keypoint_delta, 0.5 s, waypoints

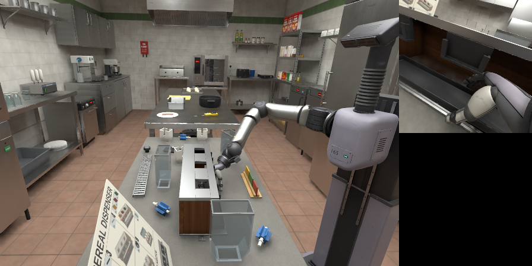R 60 535 821, -6 84 -54, -100 -9 -4, 71, tips 13 -3 104, 20 80 105, 5 81 105, -9 34 55. Base. Camera 563, 1 33 94, 100 -2 0

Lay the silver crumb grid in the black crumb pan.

R494478500511494500520510503t500500500i500501500m500500500r500500500 B500500500
